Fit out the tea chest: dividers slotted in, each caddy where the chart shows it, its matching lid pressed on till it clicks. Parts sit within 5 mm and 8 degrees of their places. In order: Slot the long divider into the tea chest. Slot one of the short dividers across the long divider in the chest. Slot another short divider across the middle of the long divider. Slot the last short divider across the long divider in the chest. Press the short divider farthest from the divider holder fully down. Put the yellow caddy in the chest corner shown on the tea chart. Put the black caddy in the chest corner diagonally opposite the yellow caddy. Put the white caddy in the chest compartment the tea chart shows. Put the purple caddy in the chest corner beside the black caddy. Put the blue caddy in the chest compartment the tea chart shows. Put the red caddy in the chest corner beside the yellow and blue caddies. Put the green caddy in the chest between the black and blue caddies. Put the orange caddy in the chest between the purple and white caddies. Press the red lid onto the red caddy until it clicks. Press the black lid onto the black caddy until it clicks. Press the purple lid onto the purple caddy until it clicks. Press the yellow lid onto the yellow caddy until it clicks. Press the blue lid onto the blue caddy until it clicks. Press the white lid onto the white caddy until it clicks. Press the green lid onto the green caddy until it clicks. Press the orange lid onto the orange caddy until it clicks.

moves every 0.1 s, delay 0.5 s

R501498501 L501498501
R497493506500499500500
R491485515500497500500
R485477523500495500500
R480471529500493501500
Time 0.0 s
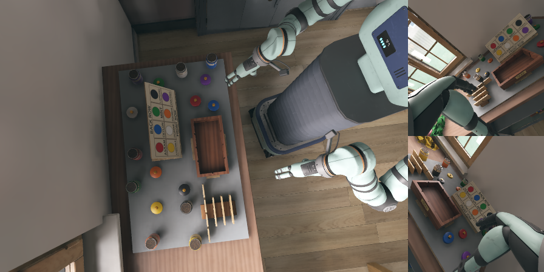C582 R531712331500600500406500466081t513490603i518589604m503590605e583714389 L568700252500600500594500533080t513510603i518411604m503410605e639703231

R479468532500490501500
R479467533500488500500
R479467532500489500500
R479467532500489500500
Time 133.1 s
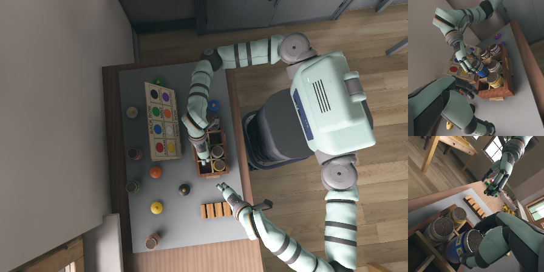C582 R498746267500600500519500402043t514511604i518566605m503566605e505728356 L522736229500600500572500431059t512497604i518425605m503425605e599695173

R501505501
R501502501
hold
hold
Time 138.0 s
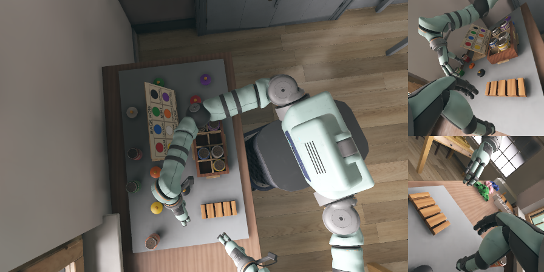C582 R479739214500600500530500404060t513503605i518575605m503575605e493719301 L523736186500600500580500440059t512497604i518425605m503425605e607695139

R471495531500534500500
R474496529500538500500
R476496525500538500500
R478497522500538500500
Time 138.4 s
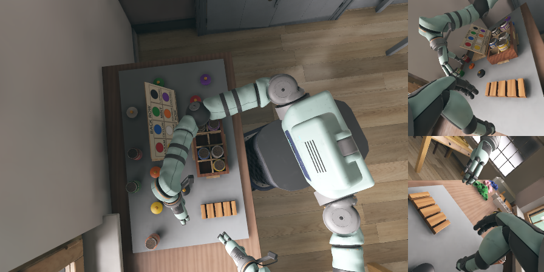C582 R477738216500600500525500403060t513503605i518575605m503575605e492719303 L523736186500600500580500440059t512497604i518425605m503425605e607695139

R479497521500538500500
R480498521500538501500
R481498521500538501500
R481498520500538500500
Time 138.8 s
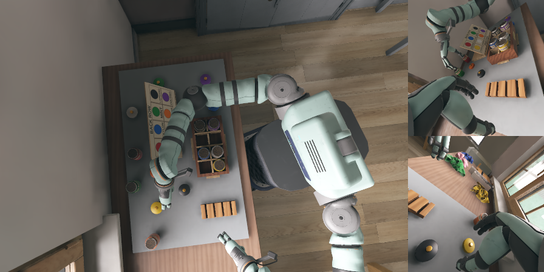C582 R465737229500600500476500403060t513503605i518575605m503575605e490718317 L523736187500600500580500440059t512497604i518425605m503425605e607695139

R480499520500538500500
R480500520500537500500
R480500520500537500500
R480501521500538500500
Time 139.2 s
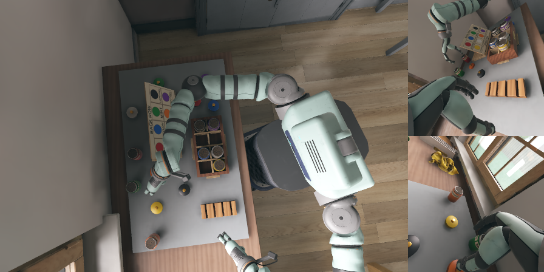C582 R455737238500600500426500433060t513503605i518575605m503575605e489712324 L523736187500600500580500440059t512497604i518425605m503425605e607695139

R479502522501538500500
R477504524501537500500
R476507525500537500500
R475514527500535500500
